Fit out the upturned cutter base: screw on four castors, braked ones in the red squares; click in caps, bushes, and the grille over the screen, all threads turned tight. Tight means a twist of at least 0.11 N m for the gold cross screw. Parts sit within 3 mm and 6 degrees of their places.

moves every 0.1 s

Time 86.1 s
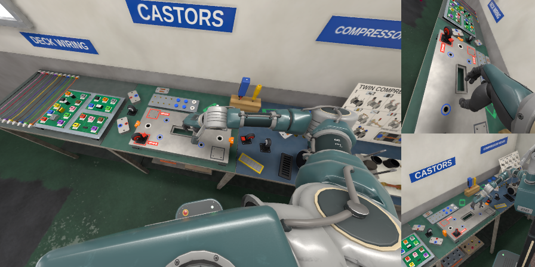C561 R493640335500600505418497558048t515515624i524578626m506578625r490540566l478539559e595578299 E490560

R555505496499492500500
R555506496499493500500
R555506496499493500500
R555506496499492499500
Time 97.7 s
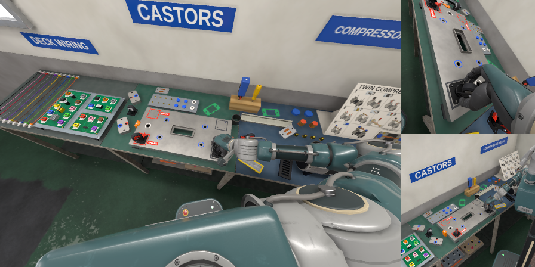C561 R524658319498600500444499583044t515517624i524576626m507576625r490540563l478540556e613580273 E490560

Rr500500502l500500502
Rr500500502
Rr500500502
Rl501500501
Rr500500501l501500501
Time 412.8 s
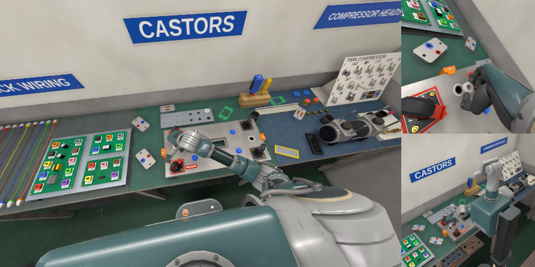C560 R470659324499600502428498569013t517527606i517567608m506543568r490541560l478540555e566626274 E490560

R497518494
R500510497
R501504499
hold
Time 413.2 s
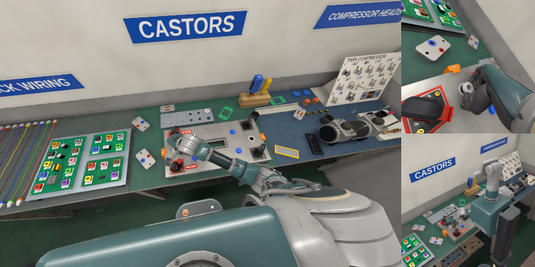C560 R469664323499600502428498569013t517527606i517567608m506543568r490541560l478540555e565627272 E490560

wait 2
R501501500500501501500
R501502500
R502504499
R502505499
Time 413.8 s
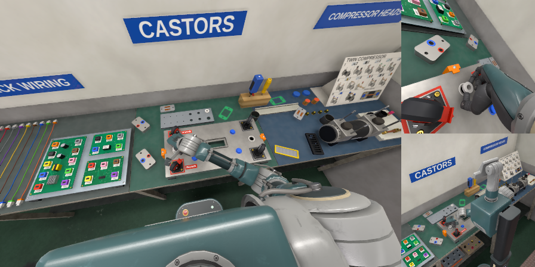C560 R469665323498600502429497570013t517527606i517567608m506543568r490541560l478540555e565627271 E490560

R501506499
R501505499
hold
hold
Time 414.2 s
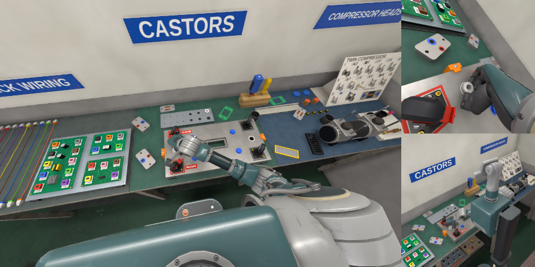C560 R469667323498600502429497570013t517527606i517567607m506543568r490541560l478540555e565627271 E490560

hold
R501500499
R501499499
hold
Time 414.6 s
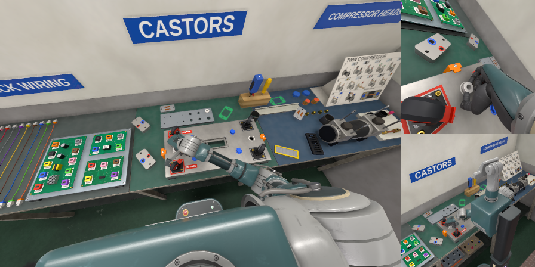C560 R469666323498600502429498570013t517527606i517567608m506543568r490541560l478540555e565627271 E490560

R500500498
R500501498
R501502498
R501502499
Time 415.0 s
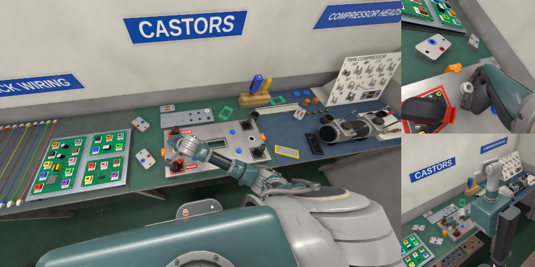C560 R468667323498600502429497570013t517527606i517567608m506543568r490541560l478540555e565627271 E490560

hold
hold
hold
hold
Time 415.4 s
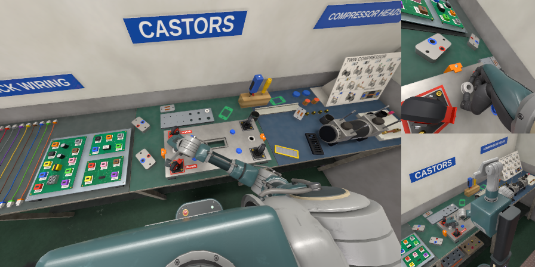C560 R468667323498600502429497570013t517527606i517567608m506543568r490541560l478540555e565628270 E490560

Ri500499500
Rt500499500i500501500
Rt500498500i500502500
Rt500497500i500503500
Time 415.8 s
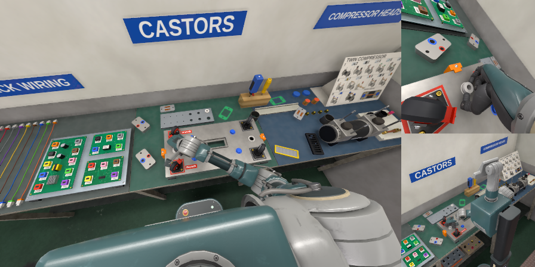C560 R468667323498600502429497570015t517525606i517568608m506543568r490541560l478540555e565628270 E490560

Rt500497500
Rm500500502r500500502l500500501
Rm500500504r500499503l500500502
Rm500500505r500499504
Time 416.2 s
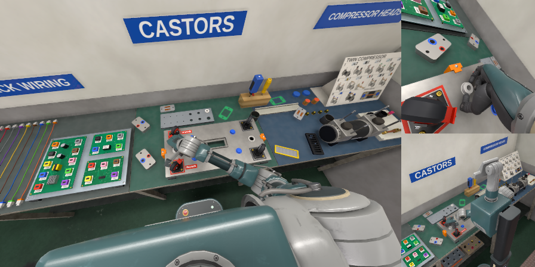C560 R468667323498600502429497570019t517523606i517570608m506543571r490540563l478540556e565628270 E490560

Rr500500502l500500502
R501499500m500500502r500500502
R501496500499500499500m500500501r500500502l500500502
R501493500
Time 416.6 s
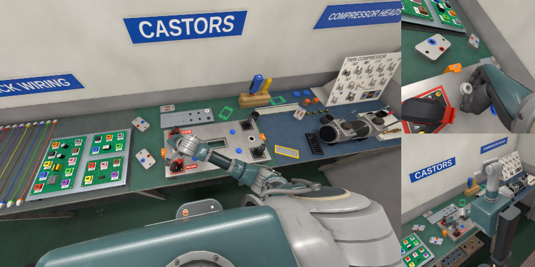C560 R468666323499600501429498570019t517523606i517570608m506543574r490540565l478540558e564627271 E490560

R500490500499500499500l501499502
R500491500l501499501
hold
hold
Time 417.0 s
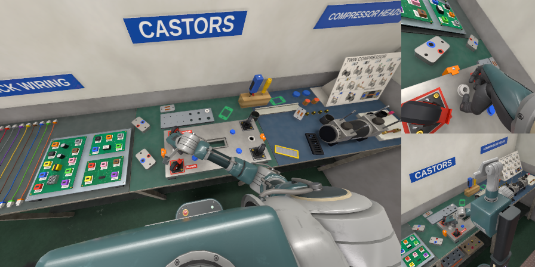C560 R468663323500600500429499570019t517523606i517570608m506543574r490540566l479539560e564627273 E490560

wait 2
R501502499t500503500i500497500
R501503499500500499500t500505500i500495500
Ri500495500
R501502500t501503500i501495500
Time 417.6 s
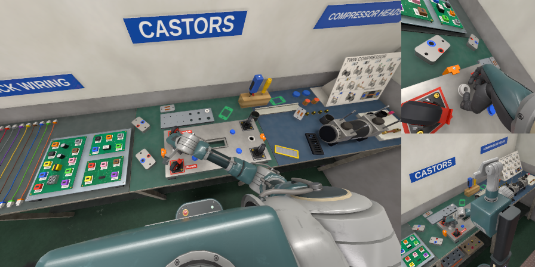C560 R468664323501600500429500570012t517527606i517565608m506543574r490540566l479539560e563627273 E490560

Ri501495500
R501502499t501502500i501495500
Rt500503500i500495500
Rt500504500i501495500
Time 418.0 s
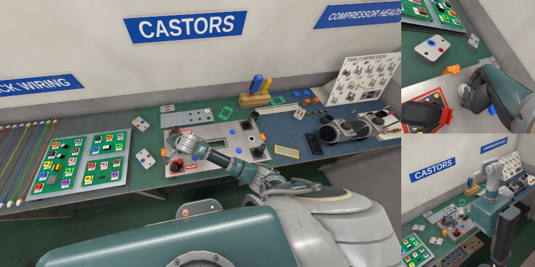C560 R468664323501600500429500570006t518531606i518559608m506543574r490540566l479539560e563627272 E490560

R501501499t500504500i501495500
Rt500504500i501495500
R502502499t500503500i500495500
R502502499t500503500i500496499
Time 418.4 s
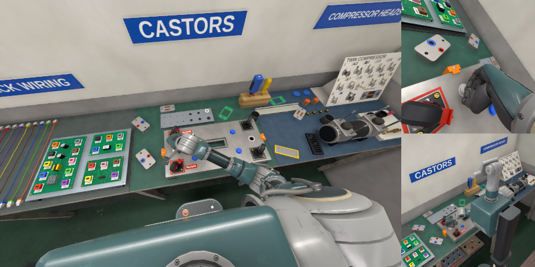C560 R468665323501600500429500570000t518535606i519553608m506543574r490540566l479539560e563627272 E490560

R502504499t500503500
R502505498t500504500
R503508497t500504500
R504512497t500504500
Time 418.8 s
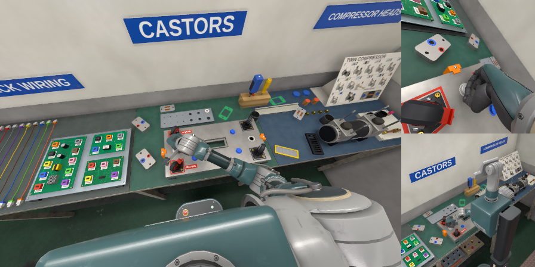C560 R468665323500600501429499570000t518539606i519551607m506543574r490540566l479539560e563627272 E490560

R505516496t500503500
R505519496t500503501
R506522495i500499502
R506525495
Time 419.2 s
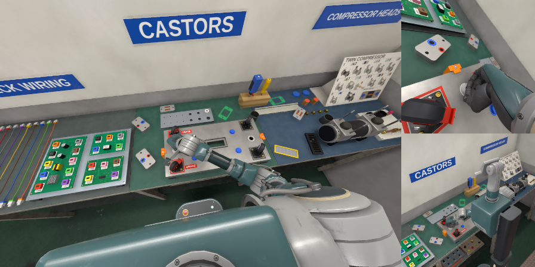C560 R468666324498600502429497570000t517541605i519552605m506543574r490540566l479539560e563628272 E490560

hold
R507525495
Rt500501502i499503503
hold
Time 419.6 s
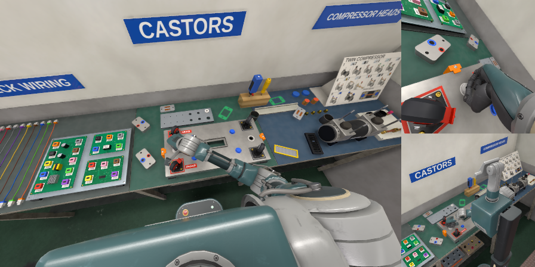C560 R468666324498600502429497570000t517541603i520553604m506543574r490540566l479539560e563628272 E490560

R506523495t500493503i498507504
R505518496t501485504i498514505
R505510498498500497500t500477504i496522505
R505496501t500470505i495529506
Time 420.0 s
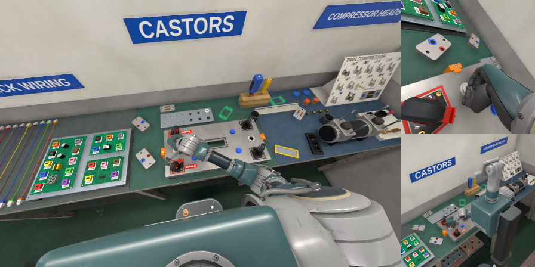C560 R468666324499600500428499570009t517529604i518564604m506543574r490540566l479539560e564627272 E490560

R506481506499501498500t500474504i495529505e497495515
R507465514500502500500t500490500i498514501e497492522
R511457520501503500500t499504499i500496500
R518463529501504500500t500507499i501490500
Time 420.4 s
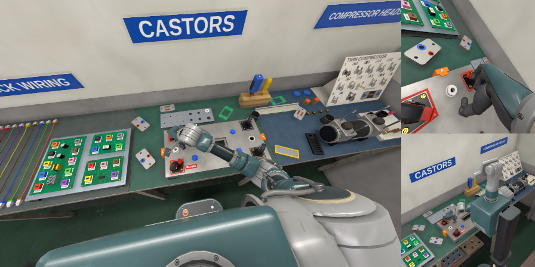C560 R471655328500600500430500572034t517515607i515583608m506543574r490540566l479539560e565625277 E490560

R523473536500505500500t500505499i501491499
R528488542500505501500
R530500545501505501500i500498500
R531509546501505500500
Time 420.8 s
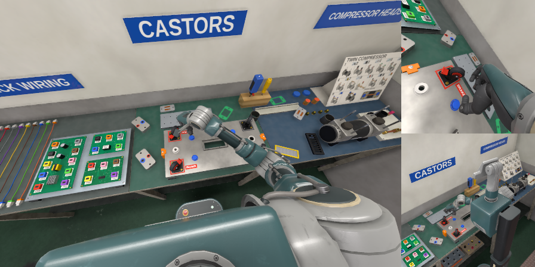C560 R482648347499600501436499577024t517520606i516574608m506543574r490540566l479539560e569620284 E490560

R530514547501505500500
R529518547500505501500
R530520546501505501500
R531520546501505500500
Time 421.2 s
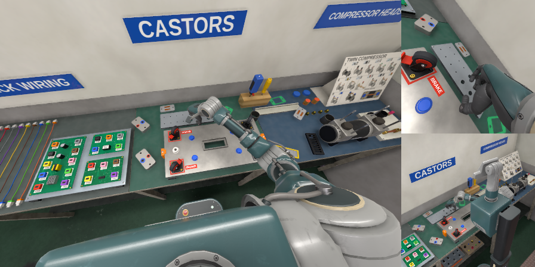C560 R492654364499600501441499581024t517520606i516574608m506543574r490540566l479539560e571616288 E490560

R530520545501505500500
R529519546501505500500
R529519545501505501500
R527517540501505501500
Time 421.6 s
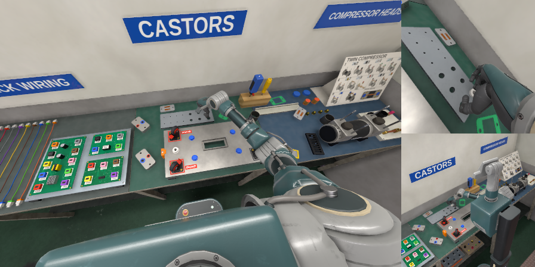C560 R505663386498600501447498585024t517520606i516574608m506543574r490540566l479539560e568613294 E490560

R524515534501504500500
R517511524501503500500
R511507515
R506503506501501500500
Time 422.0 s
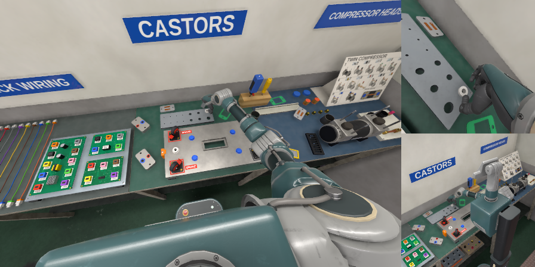C560 R511667395498600501450498587024t517520606i516574608m506543574r490540566l479539560e565610299 E490560

hold
R501500499
hold
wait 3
R501503498
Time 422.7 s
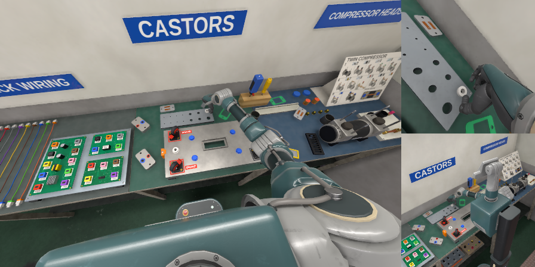C560 R511667396498600502450497587024t517520606i516574608m506543574r490540566l479539560e564609299 E490560

R501507498
R501512497
R502514497
R502515497
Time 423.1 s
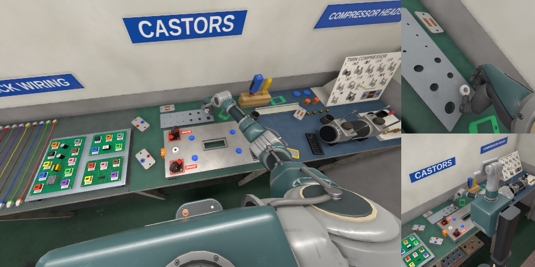C560 R511671395498600502450497587024t517520606i516574608m506543574r490540566l479539560e563610299 E490560

R502513498
R501509498
R501505498
hold
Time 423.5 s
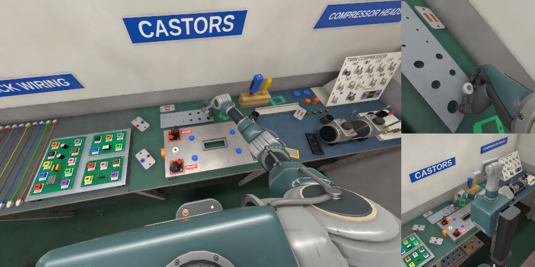C560 R511675395498600502450497587024t517520606i516574608m506543574r490540566l479539560e562611299 E490560

hold
Rt500502501i501497500
Rt501507500i501495500
Rt501510500i501495500
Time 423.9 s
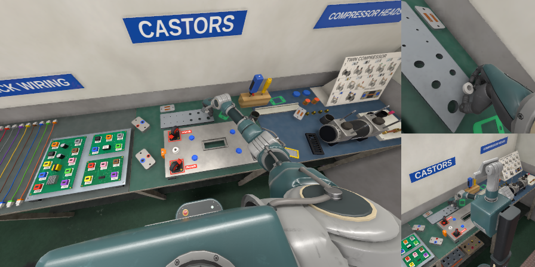C560 R511675395498600502450497587019t517523606i517570608m506543574r490540566l479539560e561611299 E490560

Ri500495500
Rt500501500i500495500
Rt499496500i500499499
Rt499497500i500499499m500500498r500500498l500500498
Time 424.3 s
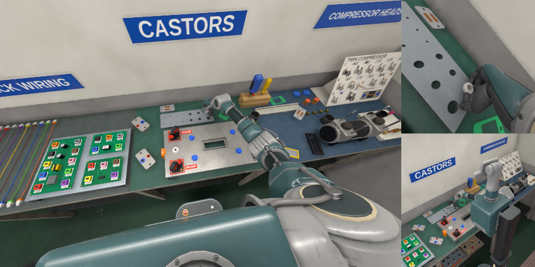C560 R511675395498600502450497587014t517526606i517567607m506543574r490540566l479539560e561611299 E490560

Rt500499500i500498499m500500497r500500497
Rt500501501i500497500m500500497l500500497
Rm500500497r500500497
Rr500501498l500501498
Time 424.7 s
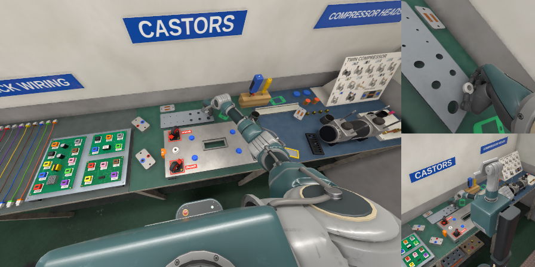C560 R511675395498600502450497587014t517526606i517566607m506543570r490540562l479539556e561611299 E490560

Rt500501500i500497499m500500498
Rr499501499
R501501498
R501500498
R501498499
R501495499
R501491498
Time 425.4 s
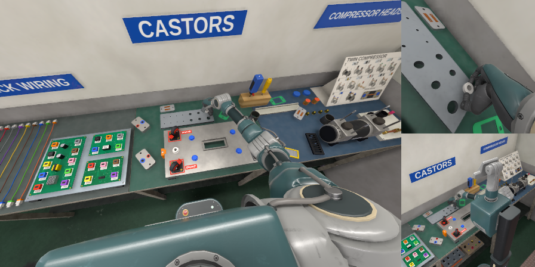C560 R511674395498600502450497587014t517526606i517566607m506543568r490541561l478540555e562610299 E490560

R503486496
R508483493500499500500
R515478487500498500500
R522476479500497500500
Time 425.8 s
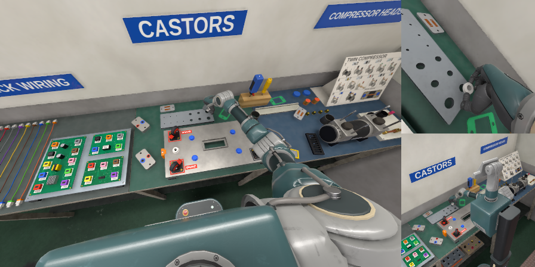C560 R514667393498600502449497586014t517526606i517566607m506543568r490541561l478540555e568610297 E490560

R531476472500496501500
R537477467500496501500
R541478464500496500500
R542480463499495500500e543484477
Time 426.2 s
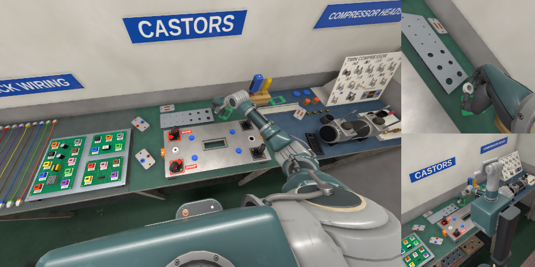C560 R527658381498600503445496583014t517526606i517566607m506543568r490541561l478540555e586608287 E490560

R543481463499495500500
R543481463500495501500
R542482462500495501500
R543483463499495500500
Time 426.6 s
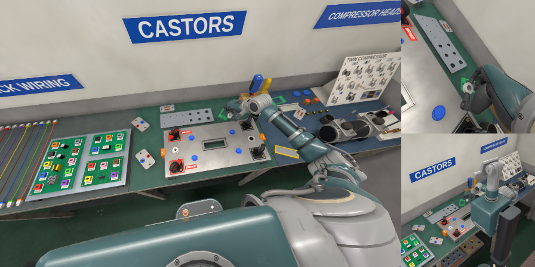C560 R544650366498600503439496579014t517526606i517566607m506543568r490541561l478540555e605598274 E490560

R543487464499495500500
R542493464499495500500
R540505465500495500500
R537517468500495500500
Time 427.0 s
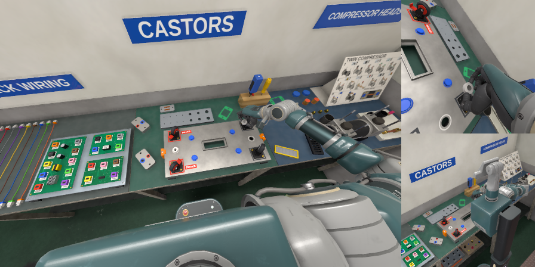C560 R559646354498600503434497575014t517526606i517566607m506543568r490541561l478540555e619581263 E490560

R532529472500496500500
R527535477499496500500
R520533482
R513527488500498501500
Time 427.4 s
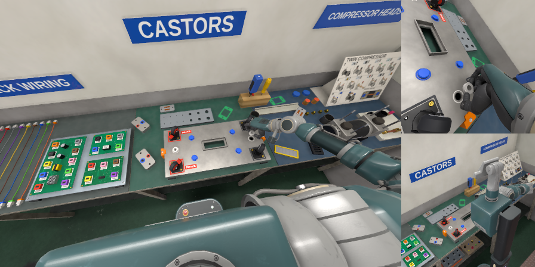C560 R571659343498600502429497571014t517526606i517565607m506543568r490541561l478540555e622577257 E490560

R508518493
R504511496500499500500
R502504498
hold
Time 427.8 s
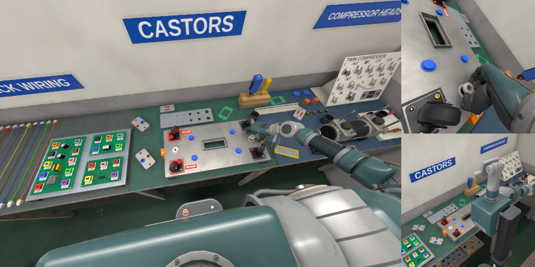C560 R573664342497600502429497570014t517526606i517565607m506543568r490541561l478540555e621580256 E490560

hold
R503502498
R503503498
R503505498499500500500
R502505498
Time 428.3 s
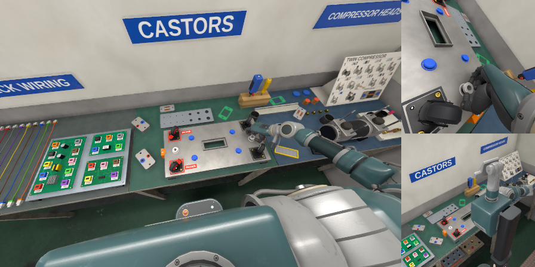C560 R573665342498600502429497570014t517526606i517565607m506543568r490541561l478540555e621581256 E490560

R502505499
R501505499
hold
hold
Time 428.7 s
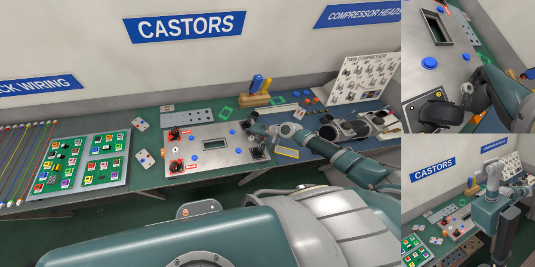C560 R573667342498600501428498570014t517526606i517565607m506543568r490541561l478540555e620582256 E490560

hold
Rt500501499i500498500
Rt500501500i500499500
R502501498t500499500i500501500
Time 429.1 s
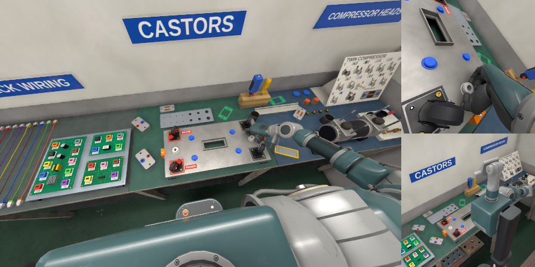C560 R573667342498600501428498570014t517526606i517566608m506543568r490541561l478540555e620582256 E490560

Rt500498500
Rt500497500i500502499
Rt500497500i500502500
Ri500503500m500500501r500500501
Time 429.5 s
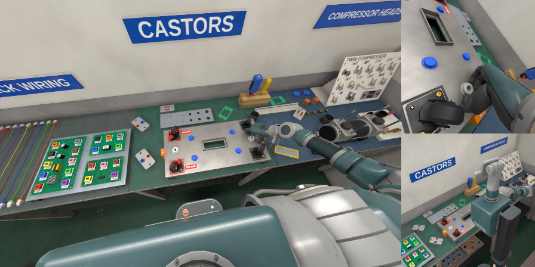C560 R573667342498600501428497570018t517523606i517568607m506543568r490541561l478540555e620582256 E490560

Rt500501500m500500503r500500502l500500502
Rt500501500m500500504l501499503
Rm500500504r500500502
R502500499r500500502l501499502
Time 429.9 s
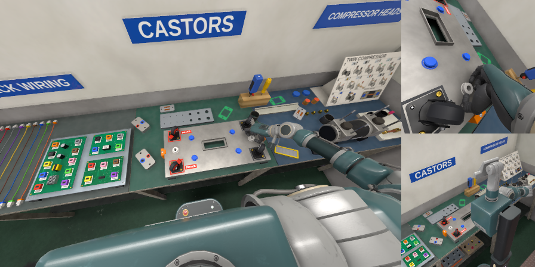C560 R573667342498600501428498570018t517523606i517570608m506543573r490541564l479539558e620582256 E490560

R501497499m500500502r500500502
R501495499l500500501
R501492499499500499500
R501491499499500498500
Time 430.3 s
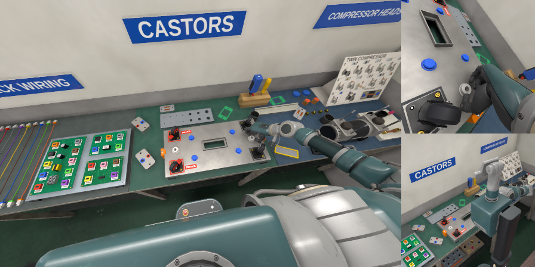C560 R573664342499600501428499570018t517523606i517570608m506543574r490541565l479539559e621581256 E490560

R501494499
hold
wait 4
R502500498
hold
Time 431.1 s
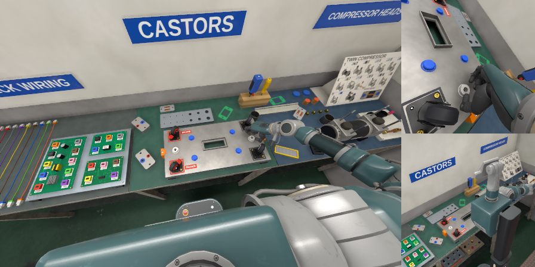C560 R573663342500600500428500570018t517523606i517570608m506543574r490541565l479539559e621579257 E490560

hold
hold
R502502498t500505500i500495500
R502503498
R501503498i500495500
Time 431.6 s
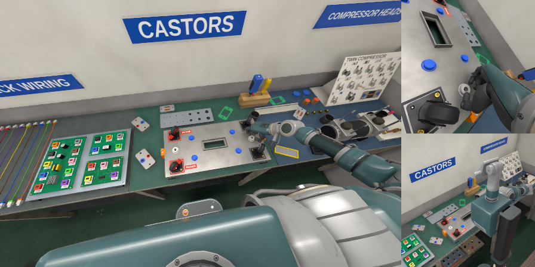C560 R573664342500600500428500570012t517527606i517566608m506543574r490541565l479539559e621579257 E490560

R501503499t501502500i501495500
Ri501495500
R502502499t500502500i500495500
Rt500503500i500495500
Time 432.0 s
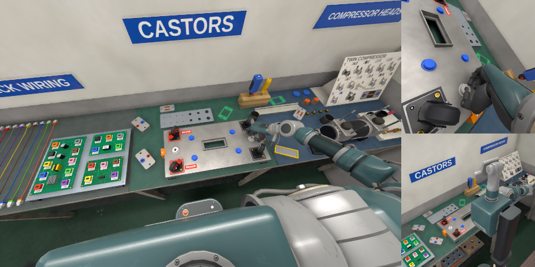C560 R573664342500600500428500570007t517530606i518560608m506543574r490541565l479539559e621580257 E490560

Rt500504500i501495500
R502502498t500504500i501495500
Rt500504500i501495500
Rt500503500i500495500
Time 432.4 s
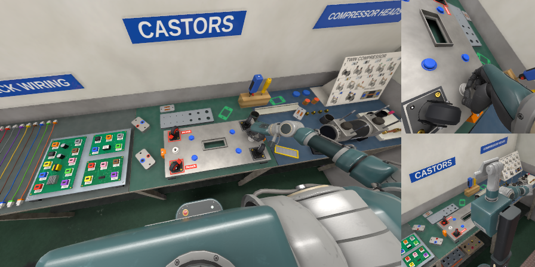C560 R573665342500600500428500570000t518535607i519554608m506543574r490541565l479539559e621580257 E490560

R501502499t500503500
R502504499t500503500
R503506498t500504500
R504509496t500504500
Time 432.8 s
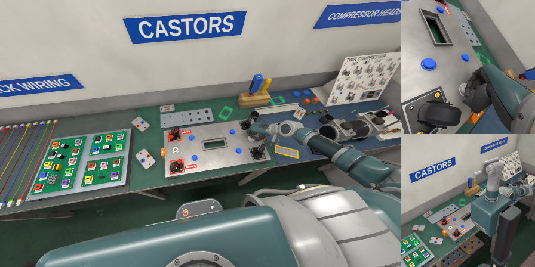C560 R573665342499600501428499570000t518538606i519551607m507543574r490541565l479539559e621581257 E490560

R504513495t500504500
R505517495t500504500
R506520494t501504498i501496499
R506523493t502515491i503487492m500500497r500500498l500500498
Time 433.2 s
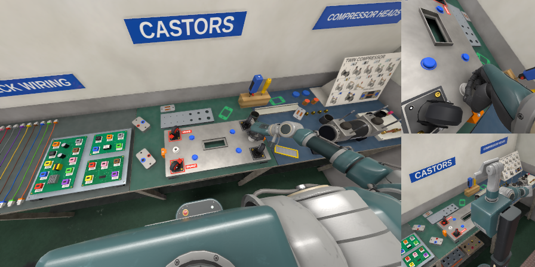C560 R574666344499600502429498570000t518540604i520551605m507543574r490541565l479539559e621583258 E490560

R507525492t504523483i505479484r500500497
R507525492t504526481i505477482m500500497l501500497
Ri505477483m500500497r500500497
Rt504525483m500500497r500500497l501501498
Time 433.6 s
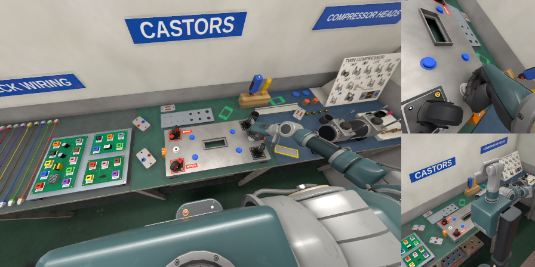C560 R575666344498600503429497570000t518541603i520552604m507543570r490541562l479539556e621584258 E490560

Ri505476484m500500497l501501498
R506523492r500500498l500500498
R506519492t503518490i503483491m499500500r500501500l501500500
R505513493t500504499i500497500m500499503r500500502l500500502
R504502494t499493503i498508503m500500505r500498504l500500502
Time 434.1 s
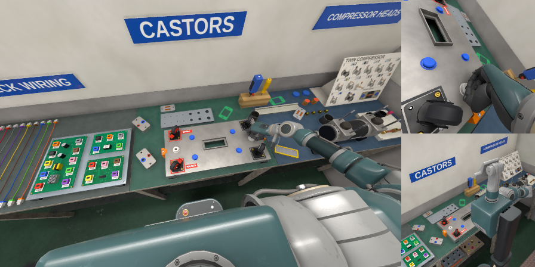C560 R574666343498600502429497570000t518541603i520552604m506543569r490541561l479540555e621583258 E490560

R503488495t500492503i498510504m500500505
R501470498t500492503i498510504m500501503r500500502l500500502
R498456499i499505502m500501502r500500502
R499456498i500501500m500500501r500501502l500500502
